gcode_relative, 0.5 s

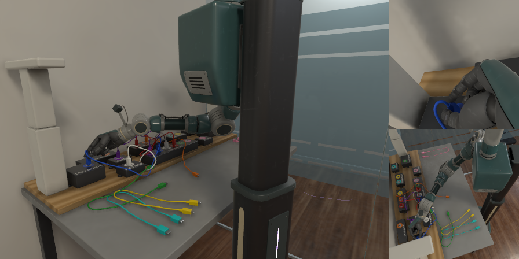R 451 322 110, -24 80 -55, 97 24 -8, 5, tips 15 32 125, 16 61 126, 7 43 75, -10 41 66, -21 39 59. Base. Camera -465 428 402, 83 -51 -23, -53 -85 -1

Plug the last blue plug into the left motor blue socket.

G91 G1 X-4.6 Y-2.7 Z-12.1 A0.0 B0.0 C0.0 S0.1
M100 (thumb) 0.9 11.5 -3.1
M100 (index) 1.6 -10.2 -3.4
M100 (middle) 0.0 0.0 -3.1
M100 (ring) 0.0 0.0 -3.1
M100 (little) -0.3 -0.1 -3.0
